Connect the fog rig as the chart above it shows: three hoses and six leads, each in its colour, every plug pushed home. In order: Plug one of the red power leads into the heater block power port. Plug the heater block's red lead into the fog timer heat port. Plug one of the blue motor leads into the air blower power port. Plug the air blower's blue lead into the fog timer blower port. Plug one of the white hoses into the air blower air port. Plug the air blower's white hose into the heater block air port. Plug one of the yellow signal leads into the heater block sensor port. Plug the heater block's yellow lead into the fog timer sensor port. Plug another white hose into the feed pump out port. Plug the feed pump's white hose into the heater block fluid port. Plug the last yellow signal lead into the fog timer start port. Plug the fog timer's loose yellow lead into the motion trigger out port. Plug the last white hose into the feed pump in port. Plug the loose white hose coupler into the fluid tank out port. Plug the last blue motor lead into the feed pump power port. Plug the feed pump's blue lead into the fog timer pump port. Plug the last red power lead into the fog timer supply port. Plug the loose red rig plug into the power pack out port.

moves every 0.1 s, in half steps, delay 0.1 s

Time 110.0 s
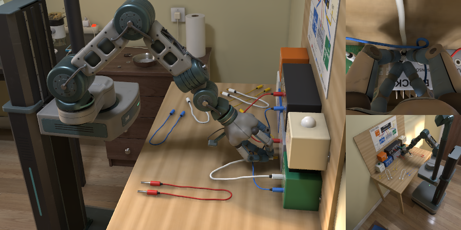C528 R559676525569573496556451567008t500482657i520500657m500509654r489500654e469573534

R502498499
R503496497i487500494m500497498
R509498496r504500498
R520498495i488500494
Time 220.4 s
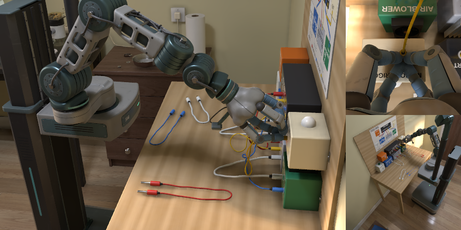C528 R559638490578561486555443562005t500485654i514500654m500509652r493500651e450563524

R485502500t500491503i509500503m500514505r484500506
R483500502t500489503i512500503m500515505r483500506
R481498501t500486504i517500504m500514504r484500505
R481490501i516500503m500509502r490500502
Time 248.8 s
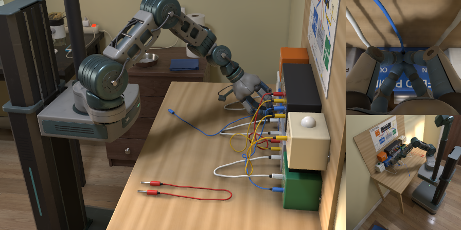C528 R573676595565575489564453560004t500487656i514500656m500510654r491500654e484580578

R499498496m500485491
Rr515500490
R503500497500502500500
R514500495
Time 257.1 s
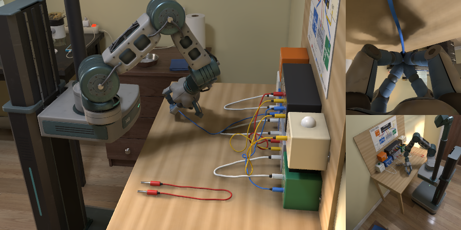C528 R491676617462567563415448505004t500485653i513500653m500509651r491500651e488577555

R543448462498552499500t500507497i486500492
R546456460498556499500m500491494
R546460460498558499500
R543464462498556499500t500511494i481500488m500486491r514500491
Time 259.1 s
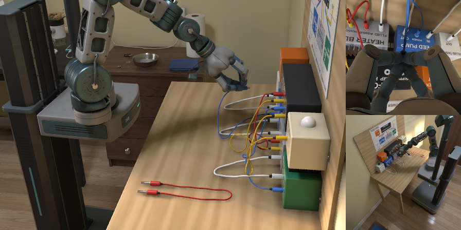C528 R549641575567574502551452572004t500485654i513500654m500509651r492500651e448554550

R583484466499532502500
R567490474498518499500t500522486i467500473m500473478r527500478
R547496486t500522485i466500472m500472477r527500477
R529498493t500523484i465500470m500470475r529500475
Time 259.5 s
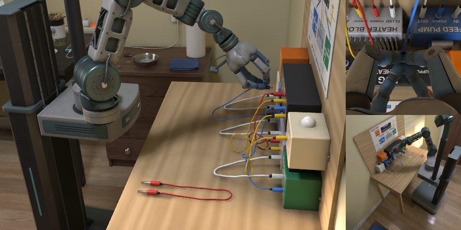C528 R564638568565575488565453560004t500485654i513500654m500509651r492500651e461557555

R516498496t500519488i470500477m500476481r524500482
R507500498t500514492i476500484m500482488r517500488
Rt500509495i484500490m500489493r510500494
Rt500507496i486500492m500492495r508500495
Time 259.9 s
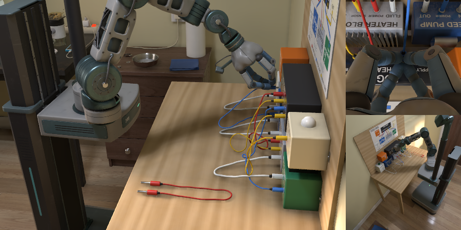C528 R568638568565575488565453560005t500485654i513500654m500509651r491500651e465558556

hold
hold
hold
hold
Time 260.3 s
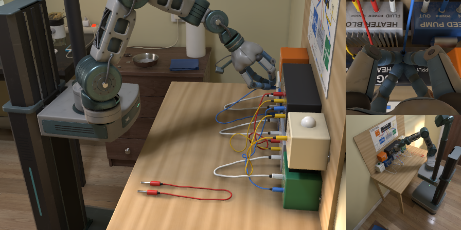C528 R568638568565575488565453560006t500485654i513500654m500510652r491500651e465558556

hold
hold
hold
hold
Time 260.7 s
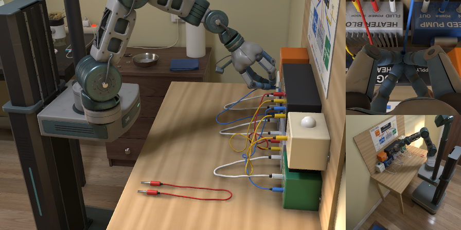C528 R568638568565575488565453560006t500485654i513500654m500510652r491500651e465558556

hold
R504500501501494504500
R508502502500488506500
R508500500
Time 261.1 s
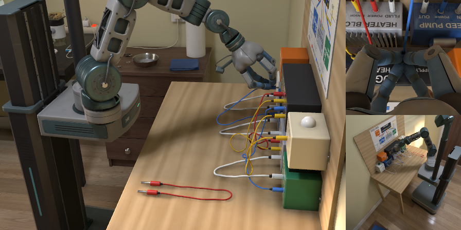C528 R568638568564576490564454562006t500485654i513500654m500510652r491500651e465558555

R506500500
R511500499
R519500497
R518498496
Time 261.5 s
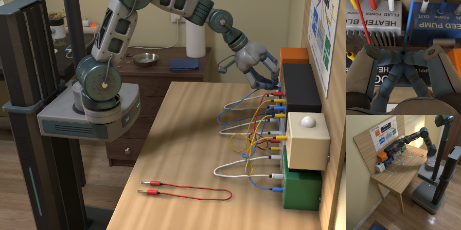C528 R570638568564577491563455563006t500485654i513500654m500510652r491500651e466559555

R511496497501500498500t500509495i484500490m500488493r511500493
R510496494500500485500t500513493i479500486m500484489r515500489
R512496493497500472500t500516491i475500483m500480486r520500486
R516494494496500468500t500519489i471500479m500476482r523500483
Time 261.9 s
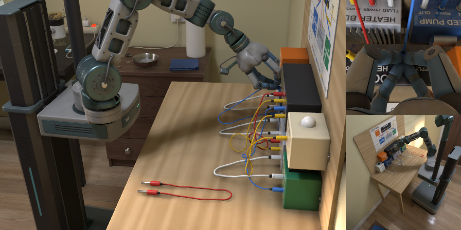C528 R572638567568573491560452564006t500485654i513500654m500509651r491500651e467559555

R519492493496500470500t500521486i468500474m500473478r526500479e492514506
R518494494497500479500t500524484i464500470m500470474r529500475e497514505
Re499506502
hold
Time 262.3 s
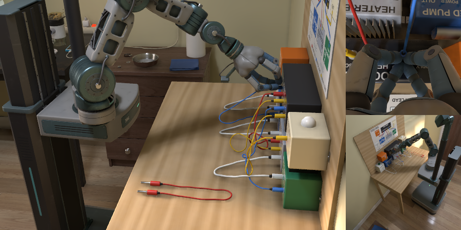C528 R573638567578562490552445565005t500485654i513500654m500509651r492500651e465561556

hold
hold
R505496497t500521486i468500474m500473479r526500480
R496500499t500510494i483500488m500488492r511500493
R491500502t500496502i503500501m500508504r491500504
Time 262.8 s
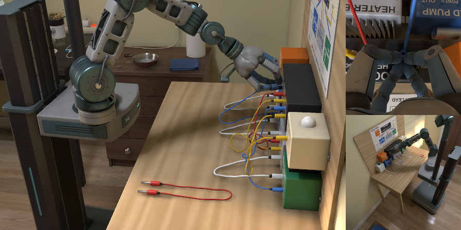C528 R573638567578562490552445565005t500485654i513500654m500509651r492500651e464560556

R489500503t500490503i512500503m500516506r483500506
R487500503t500489504i514500504r485500506
R487498503t500487503i517500504m500513503r487500504
R483490502t500494501i508500501r490500502
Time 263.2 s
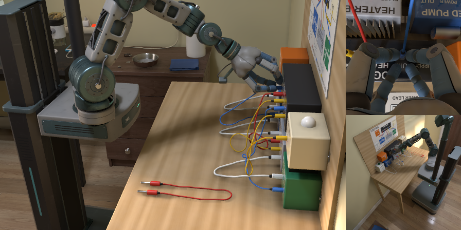C528 R571638568579560490551444565026t500476657i522500656m500521656r480500655e463560556

R477484502t500498500i503500500r491500501
R475482502i499500499r497500500
R471486501501504504500t500501500i499500500
R453482496503514513500r502500500
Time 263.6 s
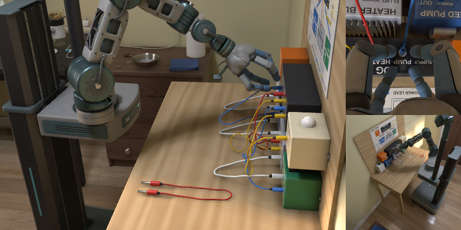C528 R567635568579560490551444565039t500470658i529500657m500528657r470500657e459558555

R430478492504524522500
R415480486507534527500r501500500
R412484481509544529500
R415490477511550530500
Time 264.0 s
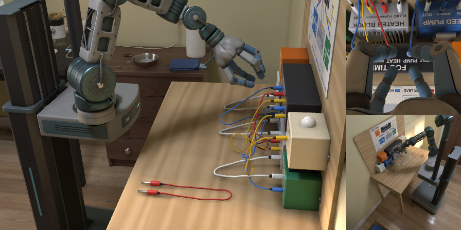C528 R553631566568571481567449554038t500471658i529500657m500528657r471500657e451555553

R419492476511552528500
R424496474512552524500
R428500475513552520500
R431502471514554516500
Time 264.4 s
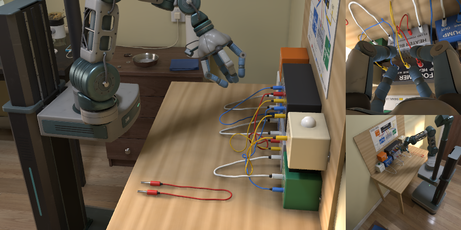C528 R535630560544584467590461521038t500471658i529500657m500528657r471500657e449553553

R434502470515556514500
R438504469513556512500
R440508468512558509500
R442510468511558507500
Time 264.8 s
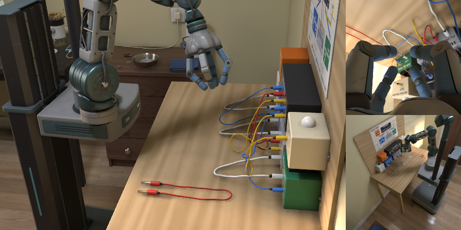C528 R520630554522591464593470481038t500471658i529500657m500528657r471500657e447553552

R445512467509558505500e485506496
R447514465508556502500
R450514464504556501500
R454516463502556501500
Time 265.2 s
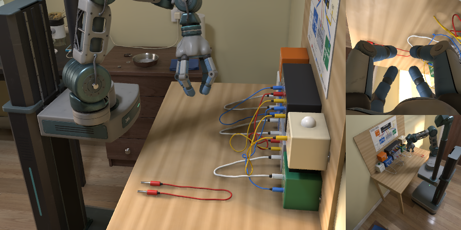C528 R507633547504594465577475442038t500471658i529500657m500528657r471500657e444554550

R458518464501558502500
R458518464499556502500
R462520463496556501500
R465522462493556502500
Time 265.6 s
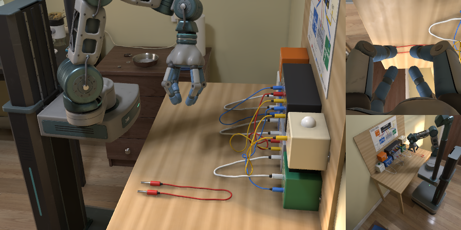C528 R497637540489594467547476415038t500471658i529500657m500528657r471500657e442554549

R469524463493556504500
R471526461492556508500
R473528460491554510500
R478530459491554510500
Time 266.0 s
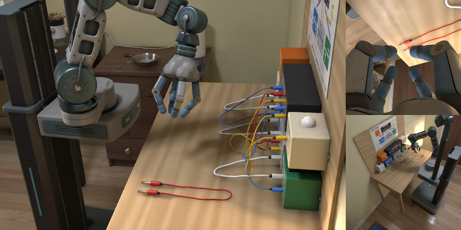C528 R490642532473591470509471405038t500471658i529500657m500528657r471500657e446556548

R480532459491554512500
R482536458492554514500e557538482
R487538457494552515500
R487542455493552517500
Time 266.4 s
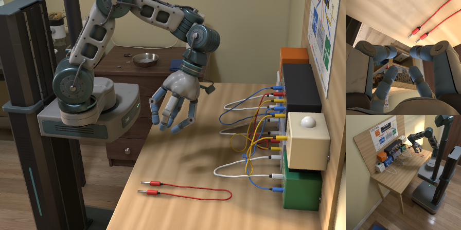C528 R485648523454586479474465410038t500471658i529500657m500528657r471500657e456562545

R492546454495552519500
R496554451496552522500
R497560449498548522500
R497564456501538519500
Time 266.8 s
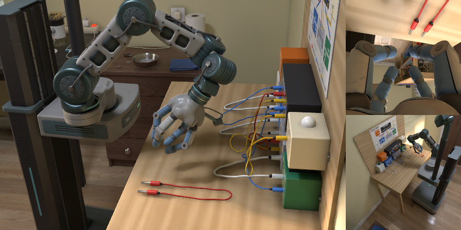C528 R483658514438578498447456427038t500471658i529500657m500528657r471500657e472573536

R497562464500524515500
R496546478500512506500
R496528491
R496510499
